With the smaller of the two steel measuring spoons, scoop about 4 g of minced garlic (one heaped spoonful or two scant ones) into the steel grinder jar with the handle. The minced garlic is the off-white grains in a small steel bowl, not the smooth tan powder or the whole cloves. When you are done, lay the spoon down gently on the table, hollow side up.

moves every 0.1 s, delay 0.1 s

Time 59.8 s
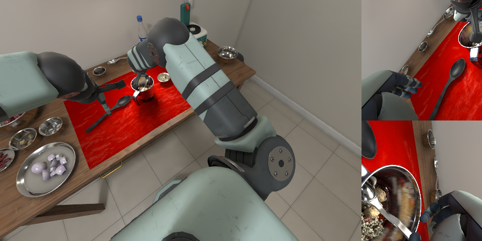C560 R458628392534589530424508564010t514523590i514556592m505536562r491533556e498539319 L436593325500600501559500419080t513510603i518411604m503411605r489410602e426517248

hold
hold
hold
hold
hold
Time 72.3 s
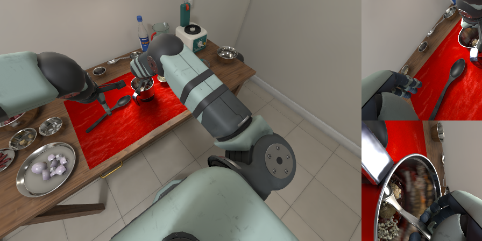C559 R459638394536589529425509566011t514523590i514556592m505536562r491533556e496547321 L436593325500600501559500419080t513510603i518411604m503411605r489410602e426517248

Ri500499499
hold
hold
hold
hold
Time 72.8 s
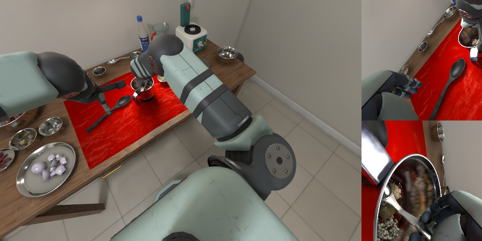C559 R459638394536589529425509566010t514523590i515555591m505536562r491533556e496547321 L436593325500600501559500419080t513510603i518411604m503411605r489410602e426517248

hold
hold
hold
Ri499501501
hold
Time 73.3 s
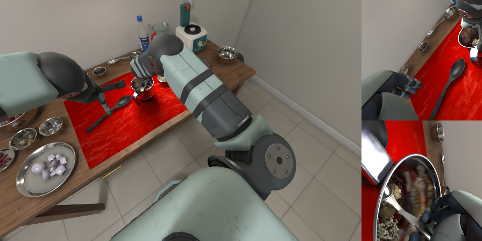C559 R459638394536589529425509566010t514523590i515555591m505536562r491533556e496547321 L436593325500600501559500419080t513510603i518411604m503411605r489410602e426517248

hold
hold
hold
hold
hold
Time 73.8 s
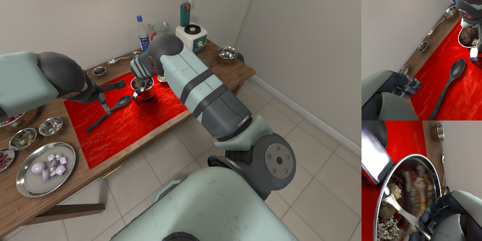C559 R459638394536589529425509566010t514523590i514556592m505536562r491533556e496547321 L436593325500600501559500419080t513510603i518411604m503411605r489410602e426517248

hold
Ri500500499
hold
hold
hold
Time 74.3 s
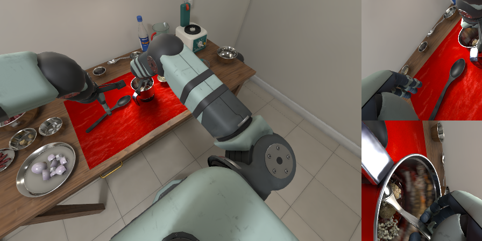C559 R459638394536589529425509566010t514523590i514555591m505536562r491533556e496547321 L436593325500600501559500419080t513510603i518411604m503411605r489410602e426517248

hold
hold
hold
hold
hold
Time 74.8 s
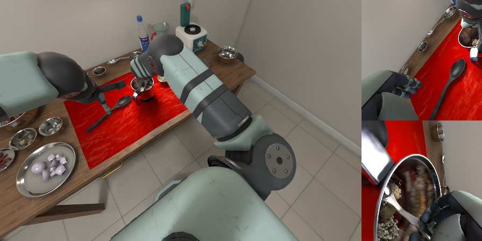C559 R459638394536589529425509566010t514523590i514555591m505536562r491533556e496547321 L436593325500600501559500419080t513510603i518411604m503411605r489410602e426517248

hold
hold
Ri499501501
hold
hold
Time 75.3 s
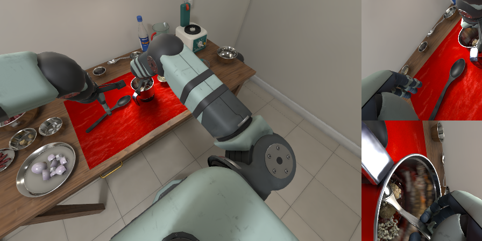C559 R459638394536589529425509566010t514523590i514556592m505536562r491533556e496547321 L436593325500600501559500419080t513510603i518411604m503411605r489410602e426517248

hold
hold
hold
hold
Ri500500499
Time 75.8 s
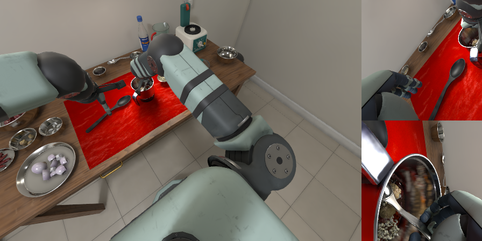C559 R459638394536589529425509566011t514523590i514556592m505536562r491533556e496547321 L436593325500600501559500419080t513510603i518411604m503411605r489410602e426517248

hold
hold
hold
hold
hold
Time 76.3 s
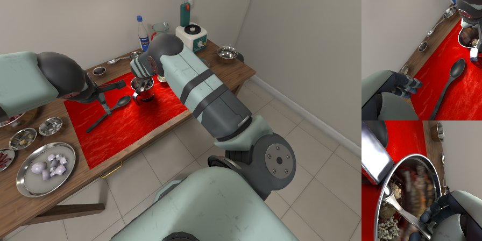C559 R459638394536589529425509566010t514523590i514555591m505536562r491533556e496547321 L436593325500600501559500419080t513510603i518411604m503411605r489410602e426517248

hold
hold
hold
hold
Ri499500501
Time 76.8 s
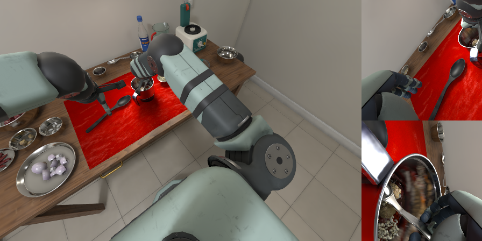C559 R459638394536589529425509566010t514523590i514555591m505536562r491533556e496547321 L436593325500600501559500419080t513510603i518411604m503411605r489410602e426517248

hold
hold
hold
hold
hold
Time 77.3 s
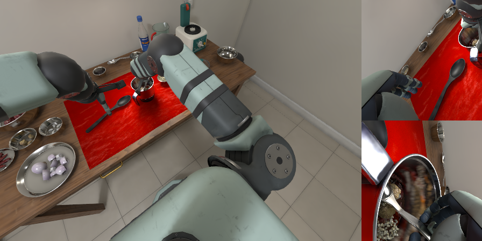C559 R459638394536589529425509566010t514523590i514556592m505536562r491533556e496547321 L436593325500600501559500419080t513510603i518411604m503411605r489410602e426517248

Ri500500499
hold
hold
hold
hold
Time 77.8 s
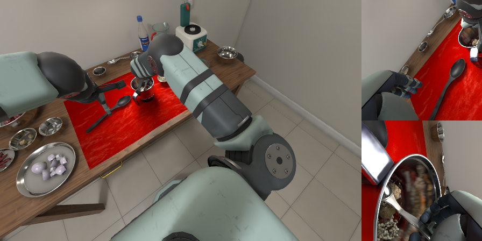C559 R459638394536589529425509566010t514523590i514555591m505536562r491533556e496547321 L436593325500600501559500419080t513510603i518411604m503411605r489410602e426517248

hold
hold
hold
hold
hold
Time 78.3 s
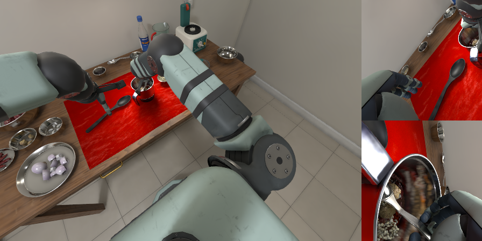C559 R459638394536589529425509566010t514523590i514555591m505536562r491533556e496547321 L436593325500600501559500419080t513510603i518411604m503411605r489410602e426517248

hold
hold
hold
hold
hold
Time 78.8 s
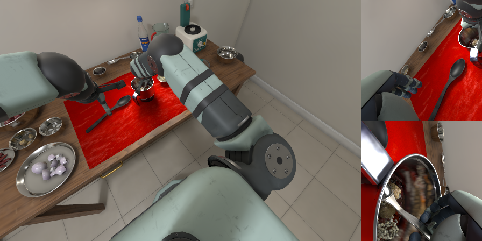C559 R459638394536589529425509566010t514523590i514555591m505536562r491533556e496547321 L436593325500600501559500419080t513510603i518411604m503411605r489410602e426517248

hold
Rt500502500i500498500
Rt500505500i500495500
hold
Ri500495500
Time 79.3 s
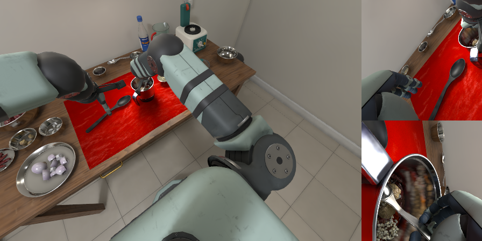C559 R459638394536589529425509566006t514526590i515552591m505536562r491533556e496547321 L436593325500600501559500419080t513510603i518411604m503411605r489410602e426517248

Ri500495500
Rt500501500
Rt500499499i500499499
Rt501502498i501497497m500500498r500501498
Rt501506497i501494496m500500497r500500497
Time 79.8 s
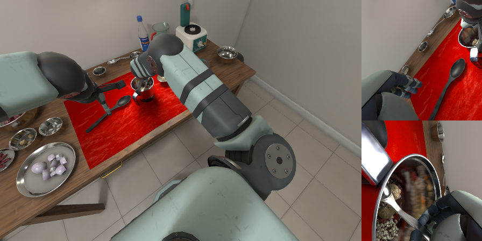C560 R459638394536589529425509566003t514527590i515549592m505536562r491533555e496547321 L436593325500600501559500419080t513510603i518411604m503411605r489410602e427517248

Rt501506497
Rt501507497i501493497m500500497r500500498
Ri501494498m500500497r500500498
Rr500500498
Rt500507497i501493497m500500497r500500498
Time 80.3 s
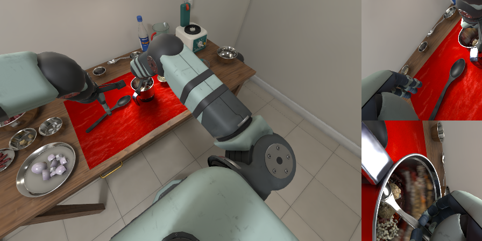C560 R459638394536589529425509566001t515528589i516547591m506537558r491534552e496547321 L436593325500600501559500419080t513510603i518411604m503411605r489410602e426517248

Rr500500498
hold
Rm500500498r500501498
hold
hold
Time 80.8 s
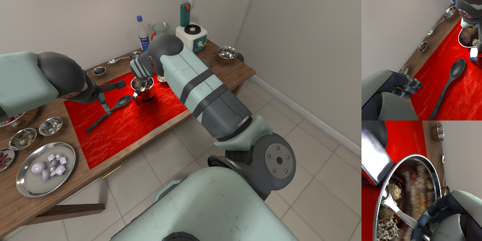C560 R459638394536589529425509566001t514529589i516547591m506537554r491534549e496547321 L436593325500600501559500419080t513510603i518411604m503411605r489410602e427517248

Rm500501499r500501499
hold
hold
hold
hold
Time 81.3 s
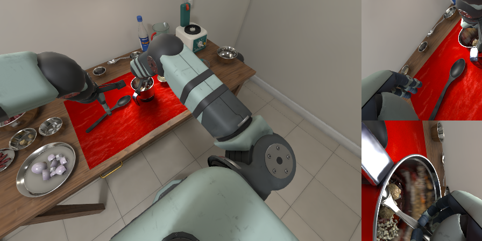C560 R459638394536589529425509566001t514529589i516547591m506538553r491536548e496547321 L436593325500600501559500419080t513510603i518411604m503411605r489410602e427517248

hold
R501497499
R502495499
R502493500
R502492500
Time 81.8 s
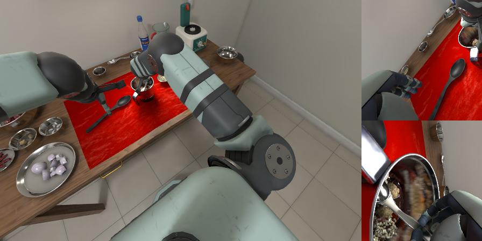C560 R459637394536589529425509566001t514529590i516547591m506538553r491536548e496546321 L436593325500600501559500419080t513510603i518411604m503411605r489410602e427517248

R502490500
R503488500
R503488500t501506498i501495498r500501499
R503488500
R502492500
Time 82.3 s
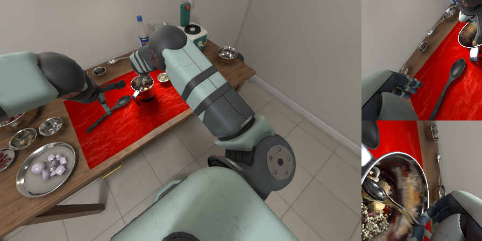C560 R460632394536589529425509566000t515532589i516544590m506538553r491536547e498542320 L436593325500600501559500419080t513510603i518411604m503411605r489410602e426517248

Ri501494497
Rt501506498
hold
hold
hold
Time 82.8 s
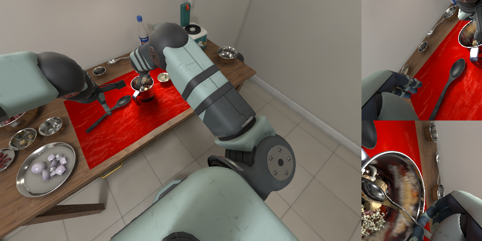C560 R460631395536589529425509566000t515532589i516544591m506538553r491536547e498541320 L436593325500600501559500419080t513510603i518411604m503411605r489410602e427517248

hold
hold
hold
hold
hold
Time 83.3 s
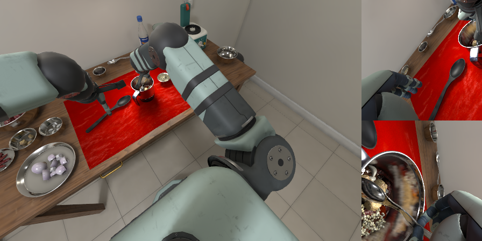C560 R460631395536589529425509566000t515532589i516544591m506538553r491536547e498541320 L436593325500600501559500419080t513510603i518411604m503411605r489410602e426517248

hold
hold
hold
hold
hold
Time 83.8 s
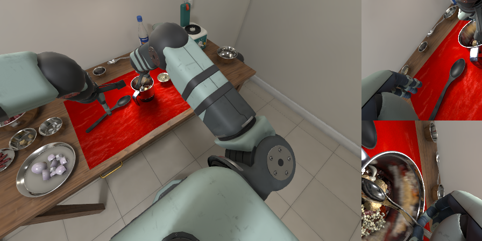C560 R460631395536589529425509566000t515532589i516544591m506538553r491536547e498541320 L436593325500600501559500419080t513510603i518411604m503411605r489410602e426517248

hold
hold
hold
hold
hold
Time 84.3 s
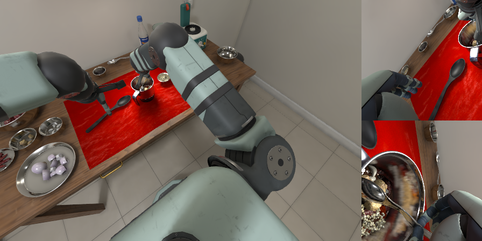C560 R460631395536589529425509566000t515532589i516544591m506538553r491536547e498541320 L436593325500600501559500419080t513510603i518411604m503411605r489410602e426517248

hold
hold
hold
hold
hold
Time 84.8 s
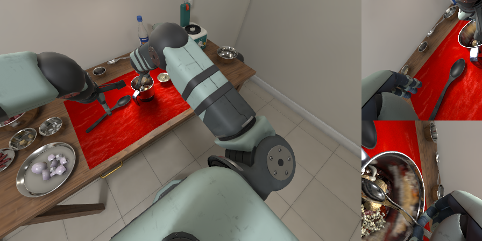C560 R460631395536589529425509566000t515532589i516544591m506538553r491536547e498541320 L436593325500600501559500419080t513510603i518411604m503411605r489410602e426517248

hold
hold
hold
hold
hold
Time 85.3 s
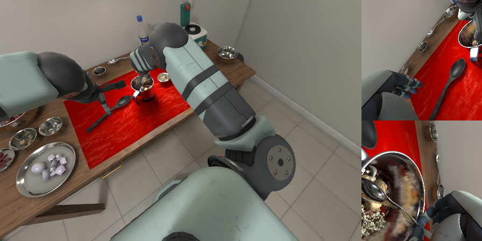C560 R460631395536589529425509566000t515532589i516544591m506538553r491536547e498541320 L436593325500600501559500419080t513510603i518411604m503411605r489410602e426517248

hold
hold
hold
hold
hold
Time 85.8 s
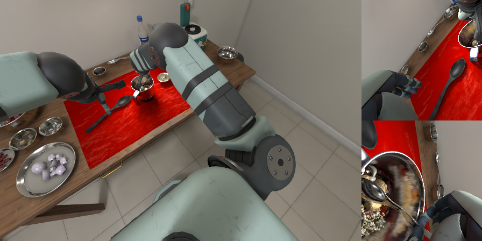C560 R460631395536589529425509566000t515532589i516544591m506538553r491536547e498541320 L436593325500600501559500419080t513510603i518411604m503411605r489410602e426517248

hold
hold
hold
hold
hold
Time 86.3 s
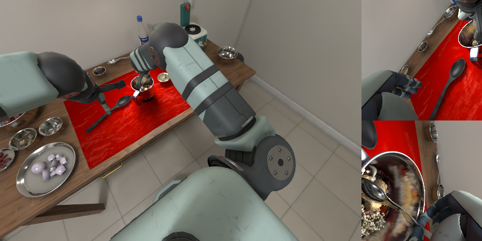C560 R460631395536589529425509566000t515532589i516544591m506538553r491536547e498541320 L436593325500600501559500419080t513510603i518411604m503411605r489410602e426517248

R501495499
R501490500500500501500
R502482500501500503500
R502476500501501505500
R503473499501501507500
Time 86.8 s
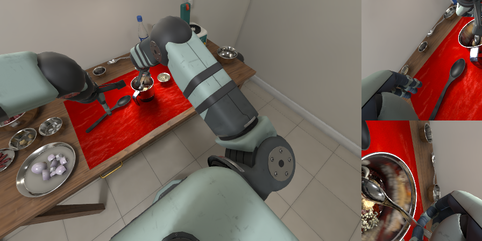C560 R461626395534589530425506566000t515532589i516544591m506538553r491536547e500538320 L436593325500600501559500419080t513510603i518411604m503411605r489410602e427517248

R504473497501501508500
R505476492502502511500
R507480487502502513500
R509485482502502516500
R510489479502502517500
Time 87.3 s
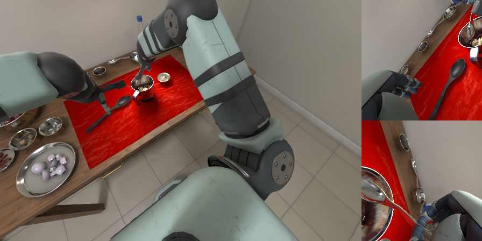C560 R463614392516593532428489569000t515532589i516544591m506538553r491536547e508526318 L436593325500600501559500419080t513510603i518411604m503411605r489410602e426517248

R510494475503503517500
R511498471503503517500
R513506466502502516500
R514513463502502516500
R513518463503502515500
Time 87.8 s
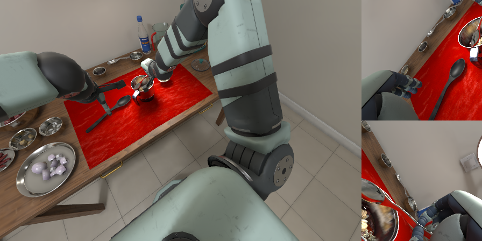C559 R468613377489593536439465571000t515532589i516544591m506538553r491536547e520518317 L436593325500600501559500419080t513510603i518411604m503411605r489410602e426517248

R512522465503502514500e504516517
R508529473502502513500e498527523
R505535482502502512500e485535522
R503541490502501511500e469543516
R500544494501501510500e457548507
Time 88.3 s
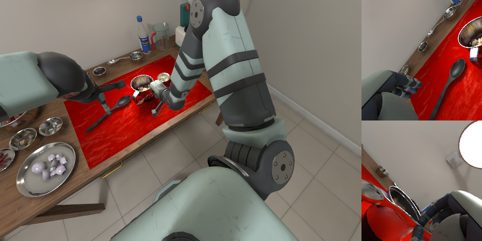C559 R472628363468586541453448571000t515532589i516544591m506538553r491536547e519528326 L436593325500600501559500419080t513510603i518411604m503411605r489410602e426517249

R499542496501501508500
R499538496502501508500
R500528497502501506500
R500518497501501504500
hold
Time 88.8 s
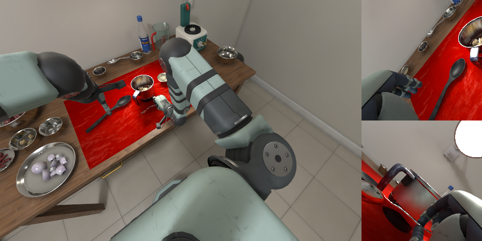C559 R471647361458579544461441571000t515532589i516544591m506538553r491536547e502552327 L436593325500600501559500419080t513510603i518411604m503411605r489410602e427517248

R501501499
hold
hold
hold
hold
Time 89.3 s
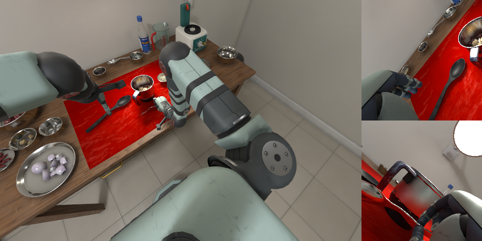C559 R471649361457579544462440571000t515532589i516544591m506538553r491536547e501555328 L436593325500600501559500419080t513510603i518411604m503411605r489410602e426517248

R500499499
hold
hold
hold
hold
